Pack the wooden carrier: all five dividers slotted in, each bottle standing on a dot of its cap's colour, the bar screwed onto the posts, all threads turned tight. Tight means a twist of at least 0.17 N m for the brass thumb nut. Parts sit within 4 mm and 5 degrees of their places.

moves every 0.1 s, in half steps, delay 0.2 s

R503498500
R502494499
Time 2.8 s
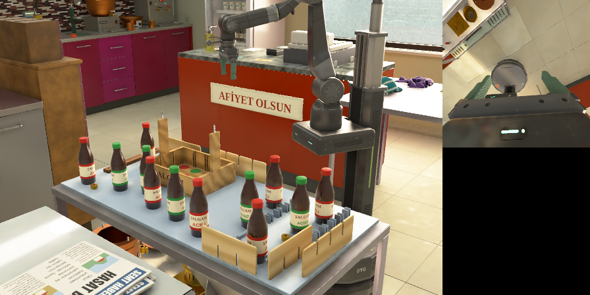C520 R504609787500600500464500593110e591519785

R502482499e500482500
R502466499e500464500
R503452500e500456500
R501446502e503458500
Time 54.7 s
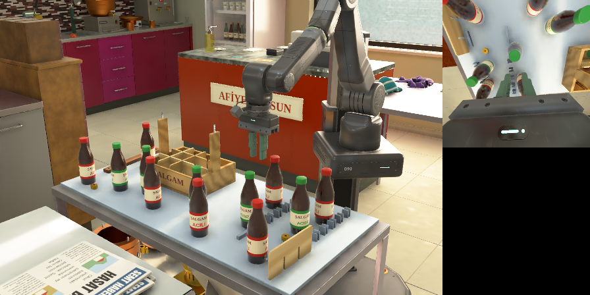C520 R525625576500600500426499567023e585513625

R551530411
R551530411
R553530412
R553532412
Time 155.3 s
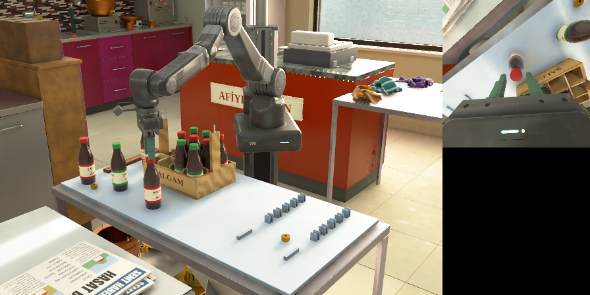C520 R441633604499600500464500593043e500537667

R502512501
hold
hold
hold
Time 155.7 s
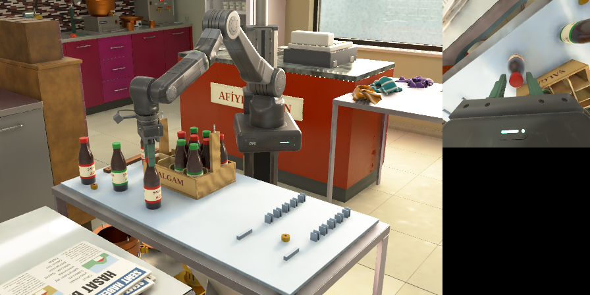C520 R441638604499600500464500593043e499539666

R503498502500500500460
R503498502500500500460
R500496503500500500460
R500496503
R502498501500500500465
hold
R503488502
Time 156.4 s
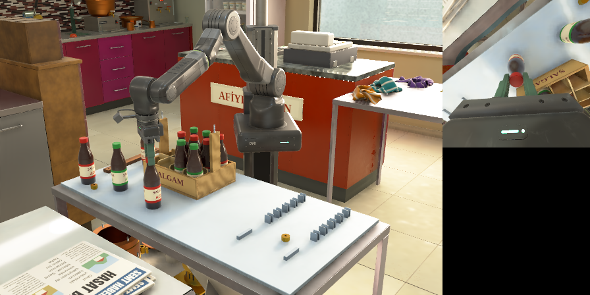C520 R441638604500600500464500593027e499539666

R503470502
R498444506
R493420517
R486414537
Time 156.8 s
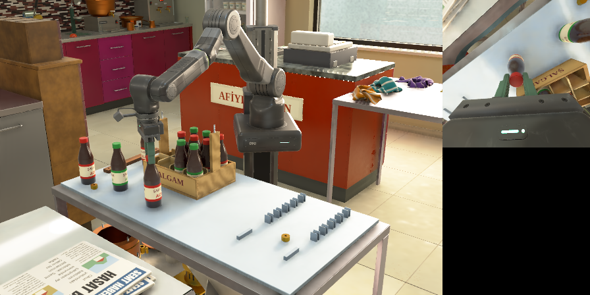C520 R441636604500600501464499593027e499538666

R479424559500502500500
R477438580
R485448593500502500500
R502454600500502500500
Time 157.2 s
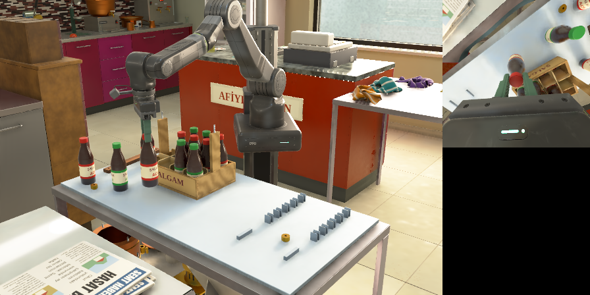C520 R438619612500600500465500594027e500530674

R520456598500504500500
R537460591
R550466581500502500500
R552484565
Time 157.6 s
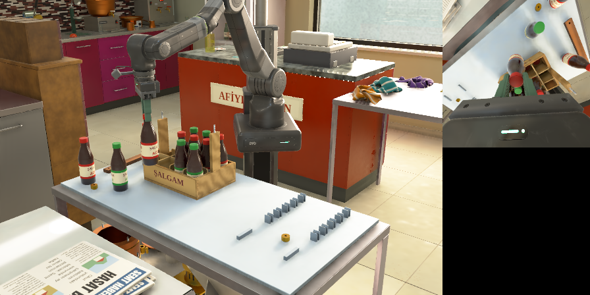C520 R438609632500600500467500594027e504517689

R546506548
R535524530
R521534515
R510530507500502500500
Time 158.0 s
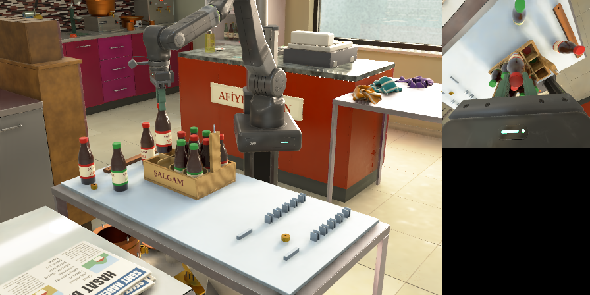C520 R448606647500600500467500595027e513508701

hold
hold
R503496502
hold
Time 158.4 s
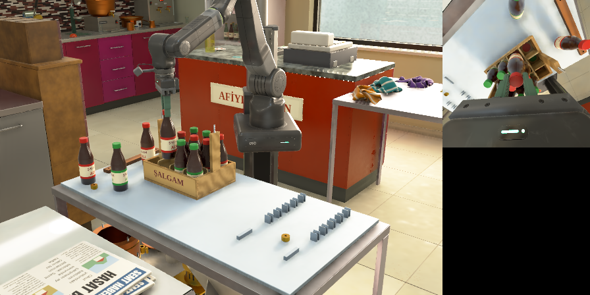C520 R450612649500600500468500595027e513508701

hold
R502508501
R500520503
R500524503
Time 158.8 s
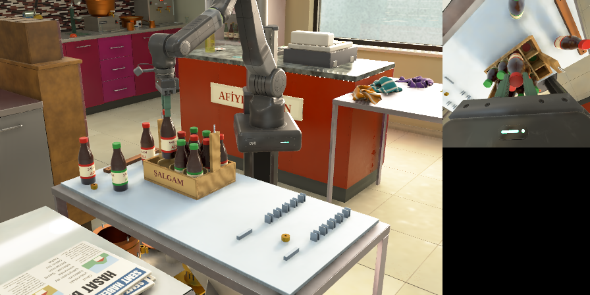C520 R450612649500600500468500595027e513508701

R502526501502500501500
R502534501
R502542501
R502548501
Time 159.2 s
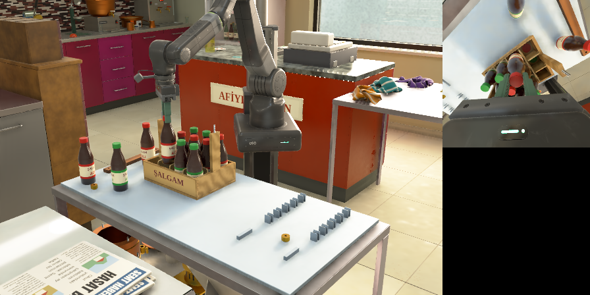C520 R450619649499600501468499595027e511509699

R502552501
R503548502
R502542504
R502530501
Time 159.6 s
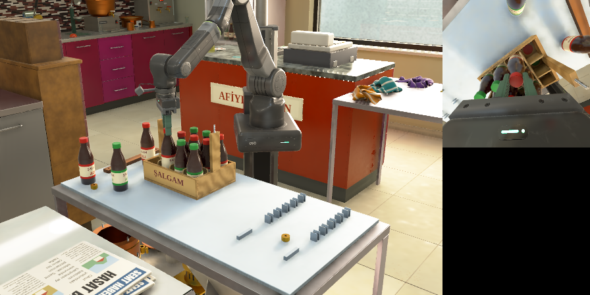C520 R450630649499600501468499595027e508513694

R502520501500500500516
R503508502
R502502504
hold
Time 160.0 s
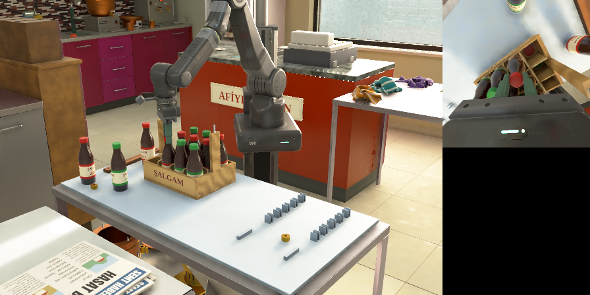C520 R450636649499600501468499595027e505516691

hold
hold
R502482501
R502462501
R501438506
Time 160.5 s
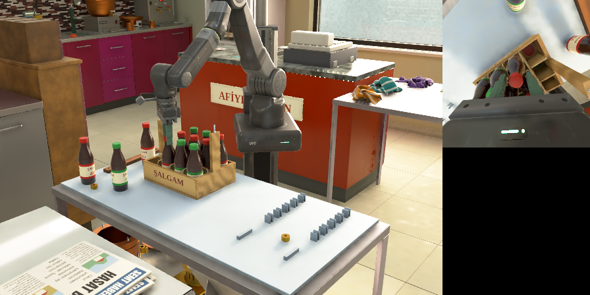C520 R450637649499600501468499595043e505516691

R499420509
R491414523
R481422540
R468438561500498500500
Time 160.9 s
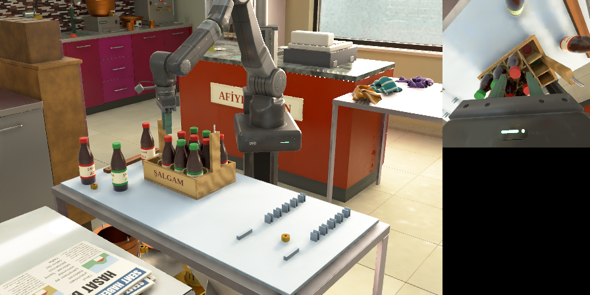C520 R450624650499600501468499595043e509511696

R460456575
R457474583500498500500
R455488586500498500500
R454502588500498500500
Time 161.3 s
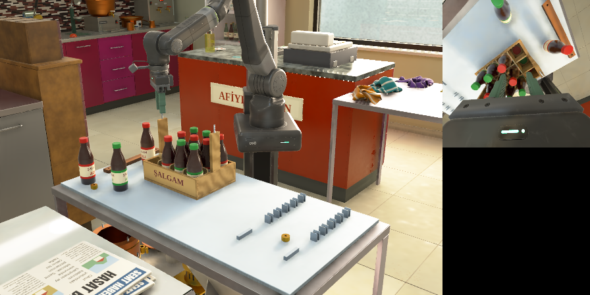C520 R443611662499600500468499595043e511507706

R455514586500498500500
R458530581500498500500
R460544575500498500500
R467558563
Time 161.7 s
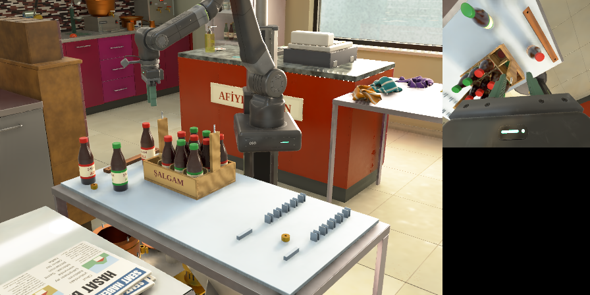C520 R433611681500600500466500594043e507506713

R476564547502498501500
R487554528
R495540514
R499520504
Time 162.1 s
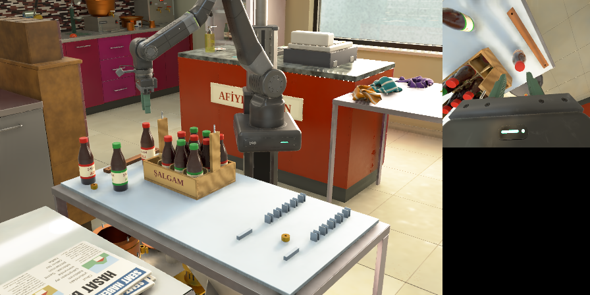C520 R425623694500600500465500594043e497510715

R502504501500500500500
hold
hold
hold
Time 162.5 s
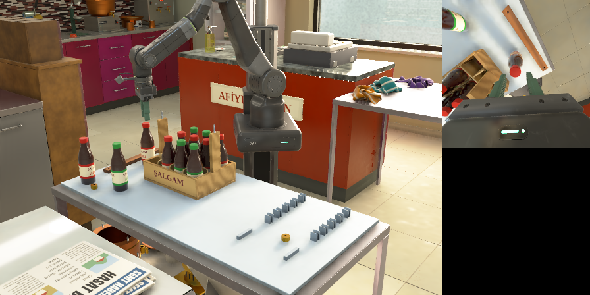C520 R424628696500600500464500593043e494511714

hold
R501500498
R502500497
hold
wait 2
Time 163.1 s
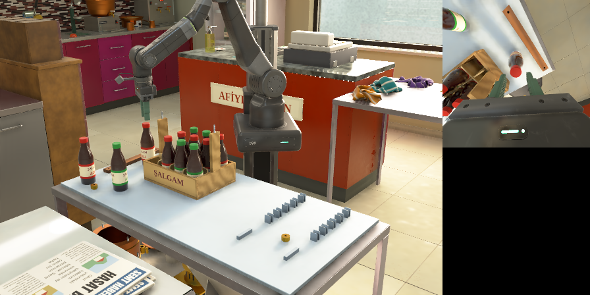C520 R424628696500600500464500593043e494512714

R501510498
R500522497
R498530499
R502532501
R502530501
